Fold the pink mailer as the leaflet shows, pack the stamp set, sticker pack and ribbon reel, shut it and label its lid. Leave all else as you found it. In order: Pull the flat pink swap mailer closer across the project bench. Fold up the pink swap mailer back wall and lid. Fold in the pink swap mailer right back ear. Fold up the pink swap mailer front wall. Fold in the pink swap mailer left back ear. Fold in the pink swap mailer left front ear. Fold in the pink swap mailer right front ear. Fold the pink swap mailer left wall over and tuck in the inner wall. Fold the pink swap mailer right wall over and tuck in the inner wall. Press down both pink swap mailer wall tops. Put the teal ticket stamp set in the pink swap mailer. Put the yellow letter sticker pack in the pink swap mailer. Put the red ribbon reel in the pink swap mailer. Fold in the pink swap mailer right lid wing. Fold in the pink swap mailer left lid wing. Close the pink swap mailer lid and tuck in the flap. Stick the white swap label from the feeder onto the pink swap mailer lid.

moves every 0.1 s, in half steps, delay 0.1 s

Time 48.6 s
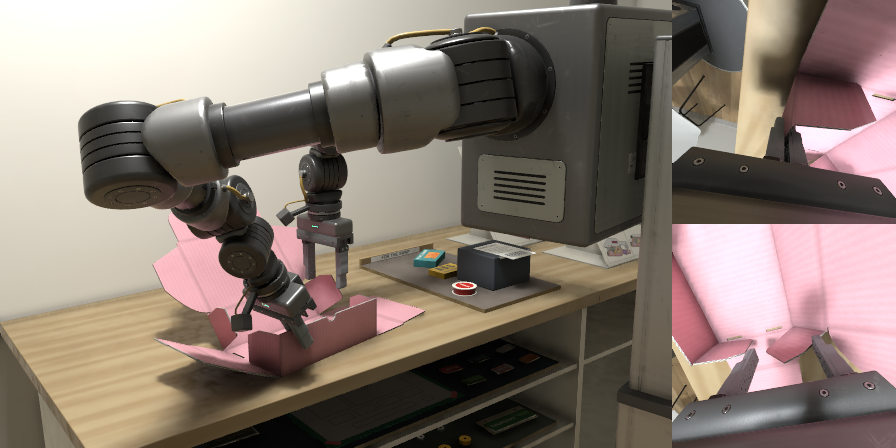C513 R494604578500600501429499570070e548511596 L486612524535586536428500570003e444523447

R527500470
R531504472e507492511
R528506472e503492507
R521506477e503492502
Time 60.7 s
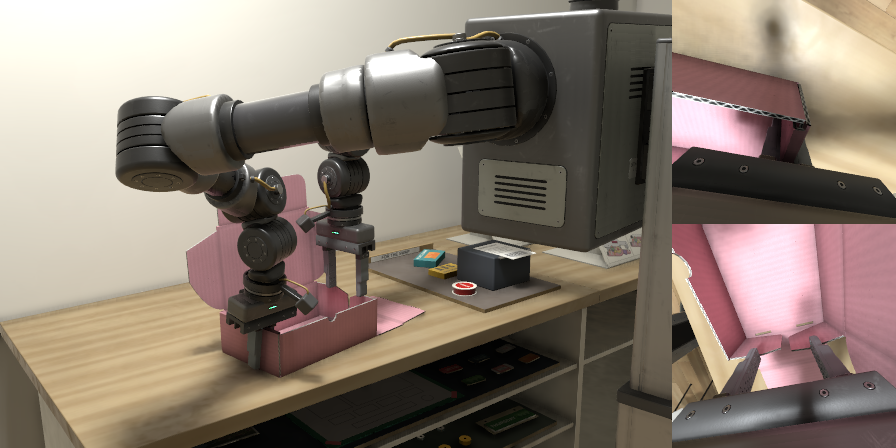C513 R503605568500600500429500570070e550510598 L466621524487598512430500429009e445523471

R543450498497504501460e527456537 L502502501
R570450519488528504460e565468578
R586468547477552507460e609496618
R591486570470566508460e640522632
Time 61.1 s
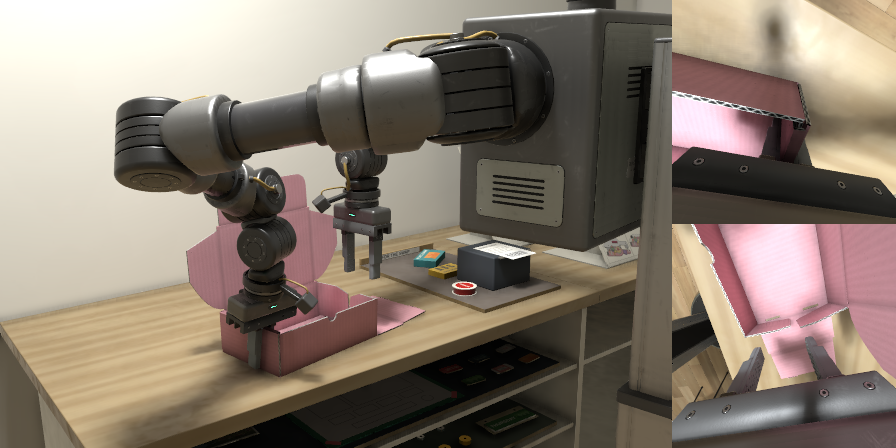C513 R515596572497600493442503581044e562505612 L466621524488598512430500429009e445523472

R587496577467570508460e654532620
R578508577467570508470e660542598
R570520574467570508500e664552577 L499502497500500500500
R560534568467570508500e658556555
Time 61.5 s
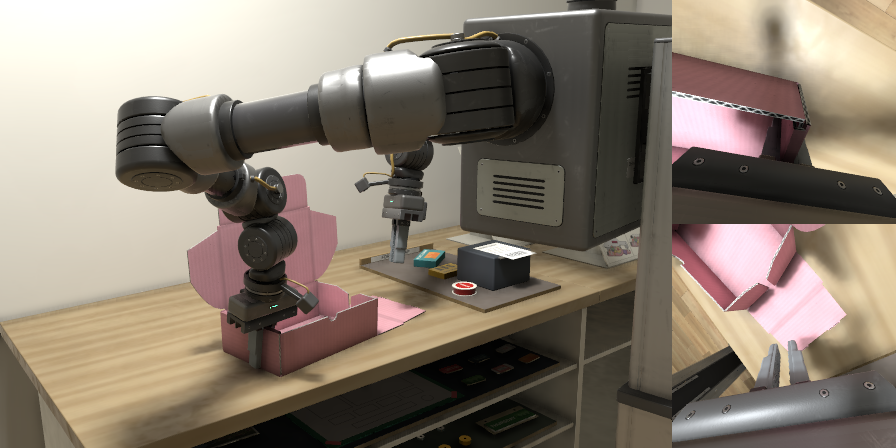C513 R531597587483595476486522597000e594513633 L466621525488598512430500429009e445523471

R549550562468570507500e643564534 L498502499501500498500
R534566544470568508500 L500502500506500494500
R518572529469568509500 L500502500512500488500
R507570509469568509500 L500502500516500484500
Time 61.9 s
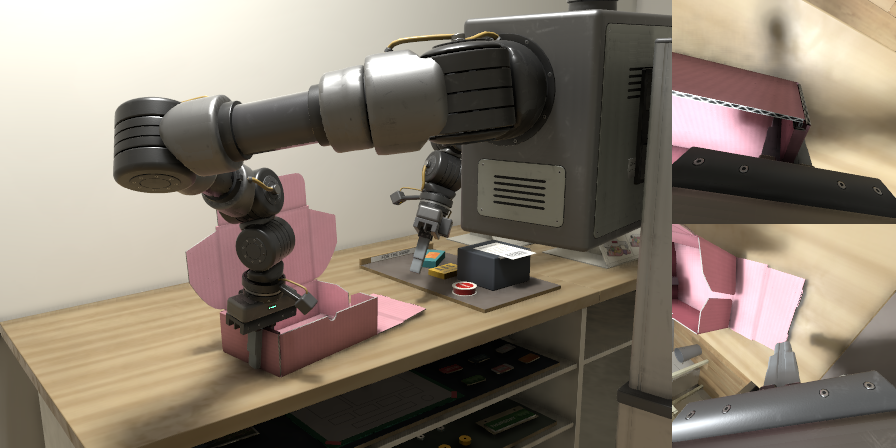C513 R539609597463587468530543585000e620527637 L466621525491598516430505429009e445524467

R498560496472564509500 L498502499517500482500
R493540489483542506500 L498502499512500488500
R486522485493518503500 L498502499
R470512473
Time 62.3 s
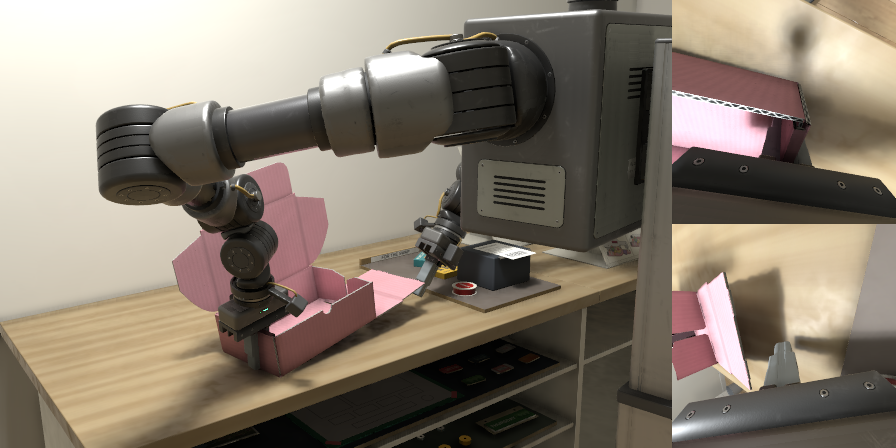C513 R538617596450582470551555566000e627538635 L466621524499597524431516430009e444525458

R461508460
R463486464505500496500 L500502500494500506500
R474460473510502492500e444470504 L500502500487500513500
R475434476512502488500e430446507 L502502501484500516500
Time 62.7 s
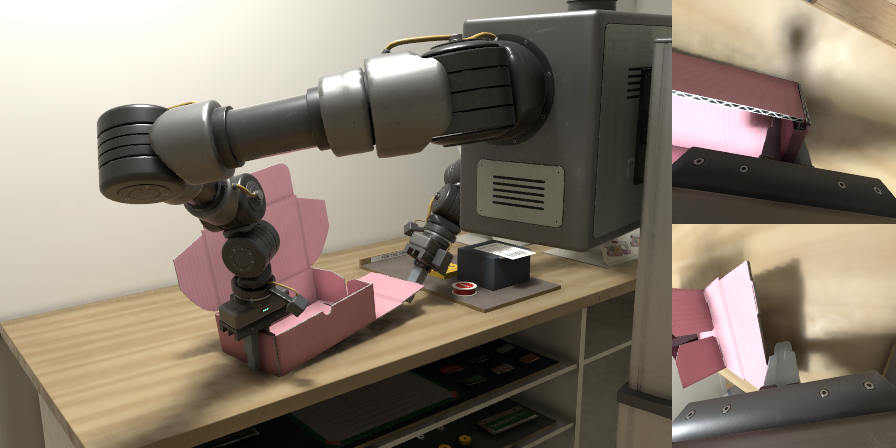C513 R531615589452584473553552567000e618537634 L466621524495598519430510429009e444524463

R472422469513502487520 L501504503485500514500
R464422462516504484500 L501504503489500510500
R459430459520504482539 L500506500
R456444457522504478500
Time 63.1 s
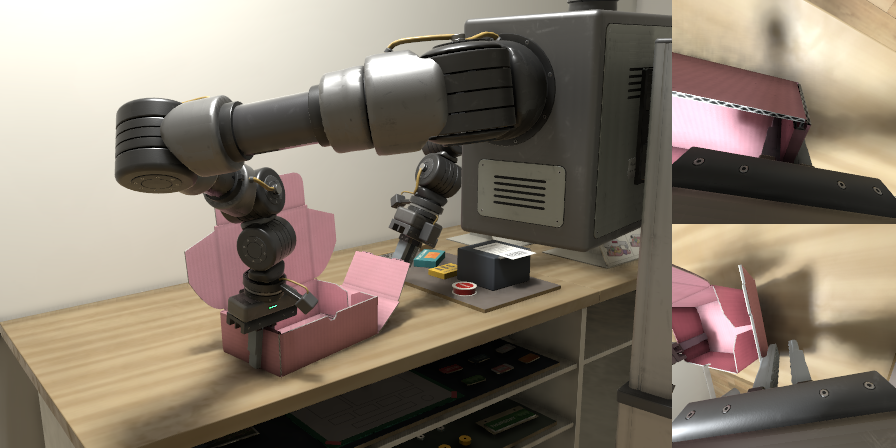C513 R525600582461590483560539570030e598524633 L466621525488598512430500429009e445524471

R454456456522506478530
R452468452519506479500
R452478448518504481509e372434419
R452490448518504481500e380428408
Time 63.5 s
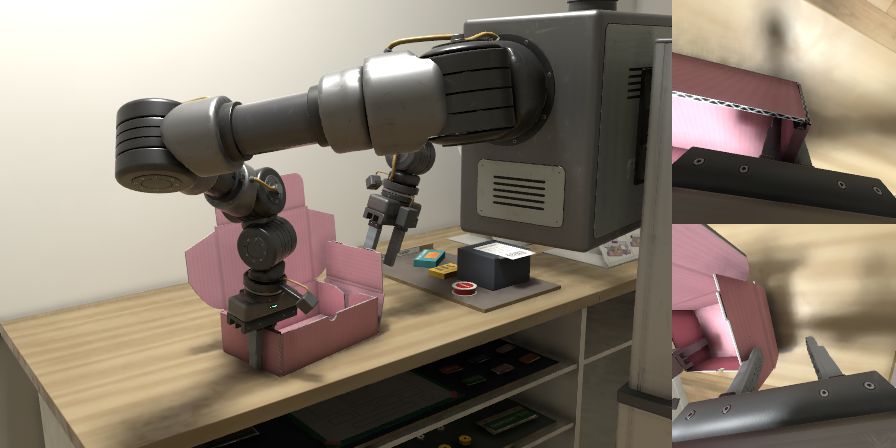C513 R517594574472596496566522572061e577515624 L466621525488599512430500429009e445524471

R454500452517504482500e395438403
R459516459517504482500e410464402
R467532466516504484500e424484406
R469552477511502490500e448514432
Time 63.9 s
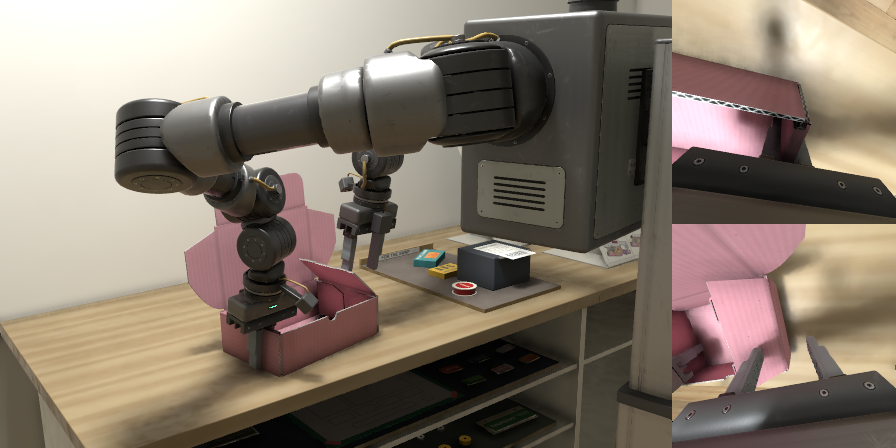C513 R509595565485598509569504572060e555504605 L466621524488599512430500429009e445524471

R471570485504502498497e468544455
R481578496
R492574502500500500486
R501572505
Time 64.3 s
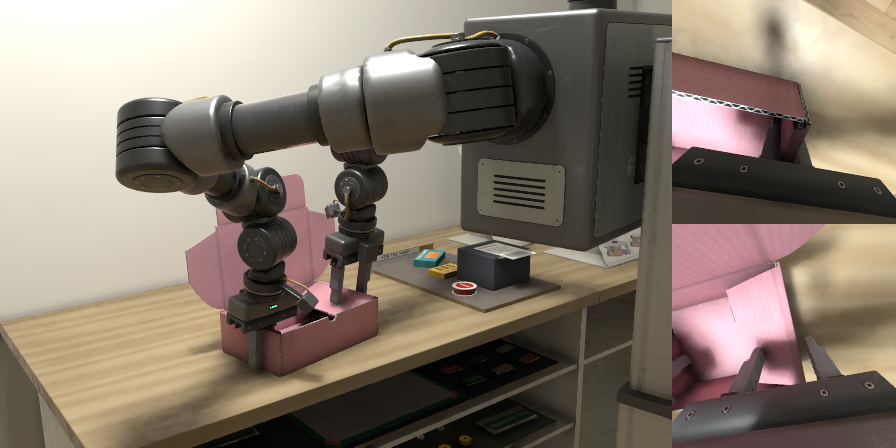C513 R504610563488599512570500571047e547512594 L466621524488599512430500428009e445524471

R506570506500500500491
R508550507
R508528510500500500489
R510508511
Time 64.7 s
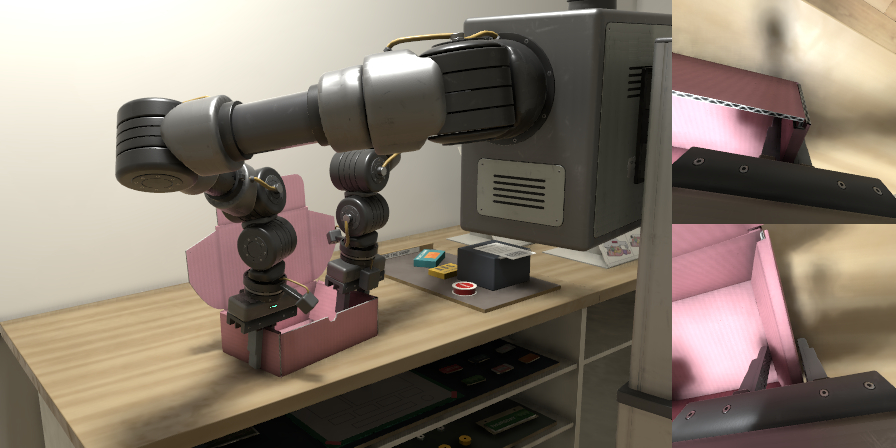C513 R505620563488599512570500571031e548520594 L466621524488599512430500428009e445524471

R512504512500500500490
R510504511503500499490
R507504509504500498490
R505508508502500497490
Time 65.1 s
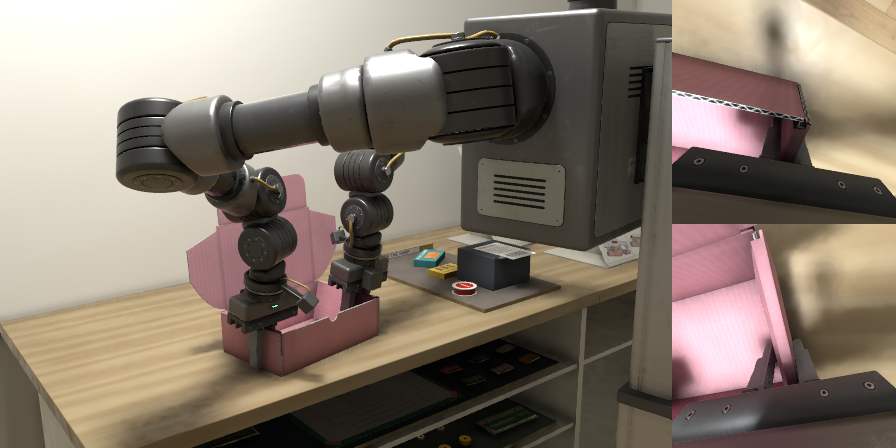C513 R506620564486598511570502571024e549520596 L466621525488599512430500429009e445524471

R505514508502500497490
R505522508503500495490
R503528507505500496490
R503530507502500497490
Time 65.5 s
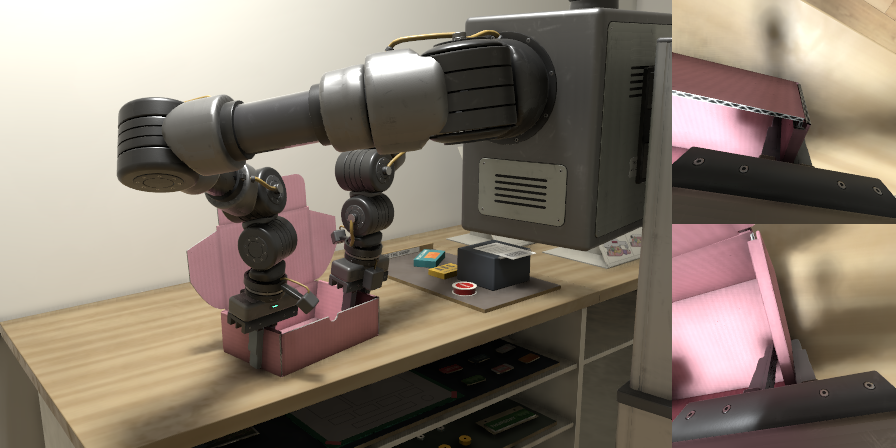C513 R506620564486598511570502571022e549520596 L466621525488599512430500429009e446524471

R503530507502500497490
hold
hold
hold
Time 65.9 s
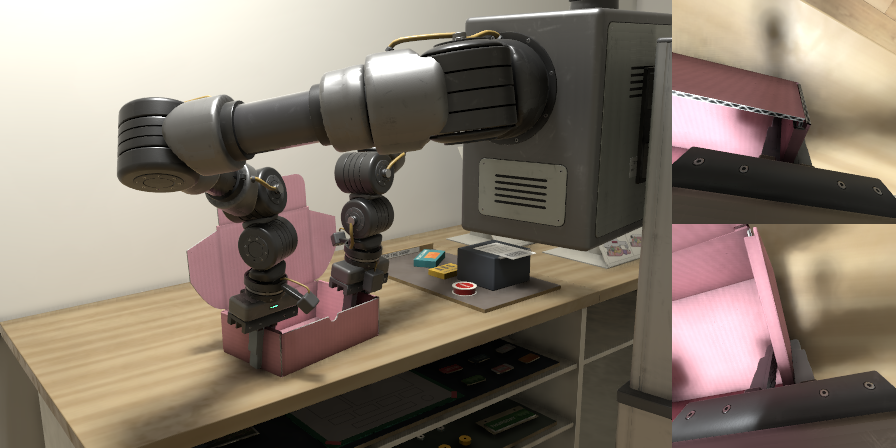C513 R506621565486598511570501571020e549521596 L466621525488599512430500428009e446524471

R502520504502500497490
hold
hold
R502520504
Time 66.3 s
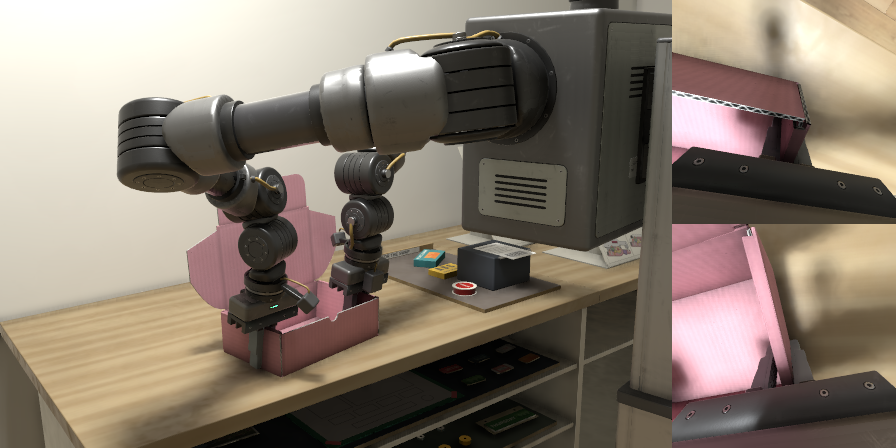C513 R506621565487598512570501571018e549521596 L466621525488599512430500428009e445524471

R502520504501500498500
R501518503501500498510
R501510503
R501502503
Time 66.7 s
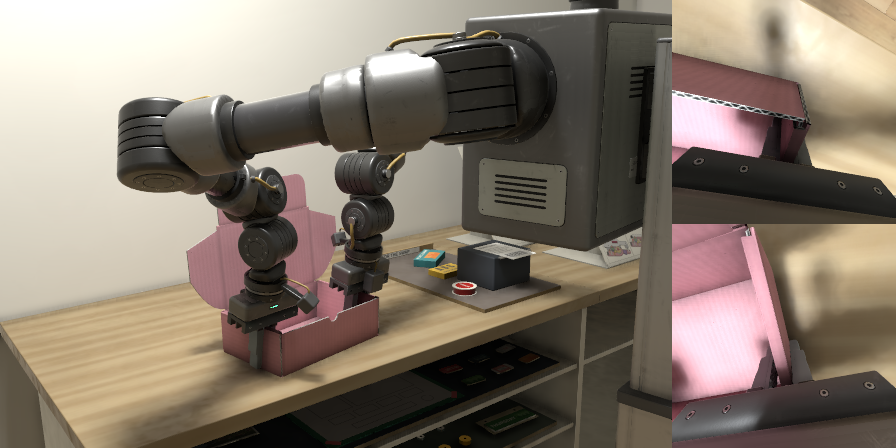C513 R506621565487598512570500571027e549521596 L466621525488599512430500428009e445524471

R497494501
R498494499
R500496500
R500496500
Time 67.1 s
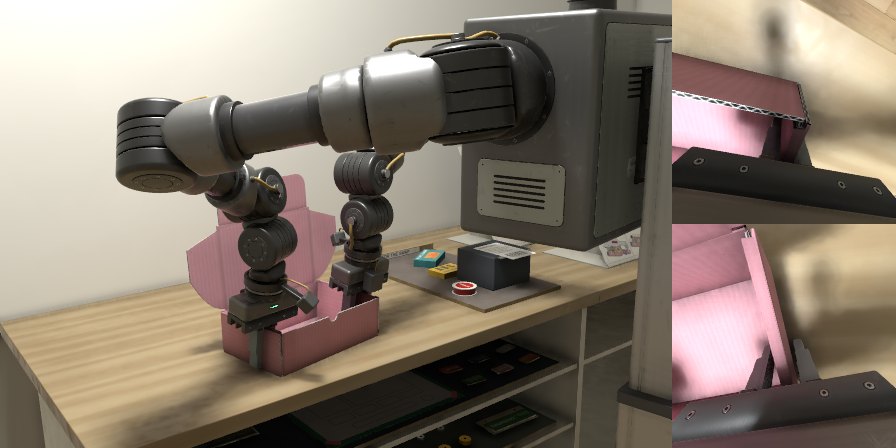C513 R506621565487598512570500571027e549520596 L466621525488599512430500429009e445524471

hold
hold
R500500500500500500472
hold
hold
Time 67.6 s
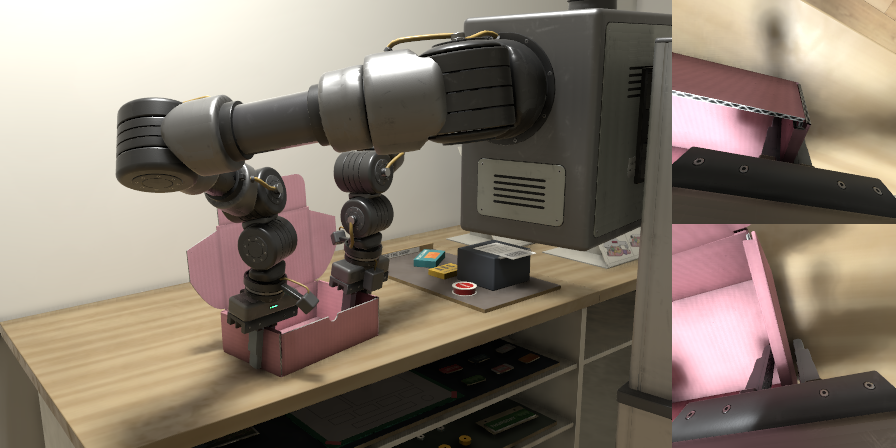C513 R506620565487598512570500571020e549520596 L466621525488599512430500429009e445524471

hold
R497502498500500500507
hold
hold
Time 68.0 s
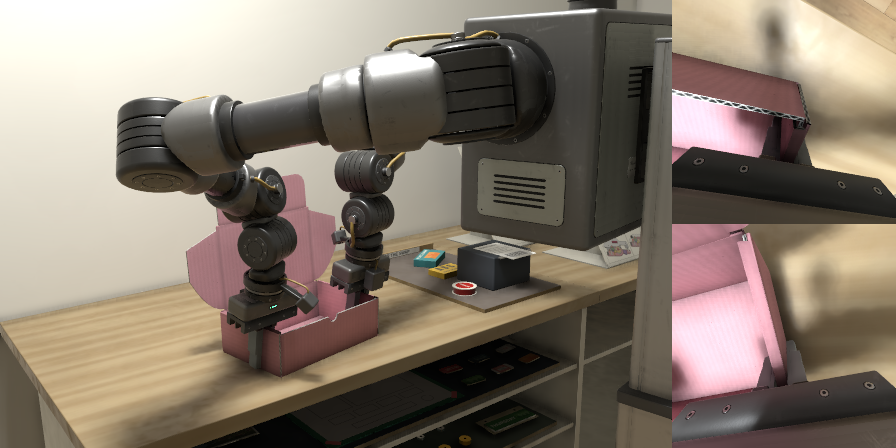C513 R506620565487598512570500571012e549520596 L466621524488599512430500429009e445524471

hold
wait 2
R500500500
R500496500
R500488500500500500484
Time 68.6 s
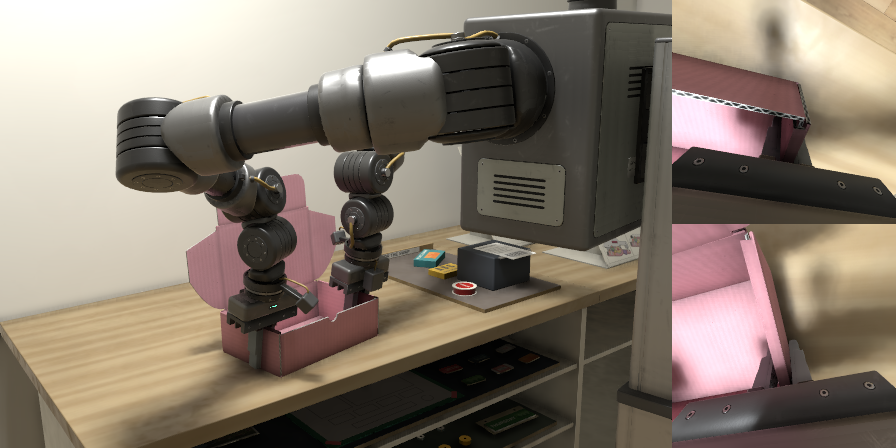C513 R506620565487598512570500571016e549520596 L466621524488599512430500429009e445524471

R500488500
hold
hold
hold
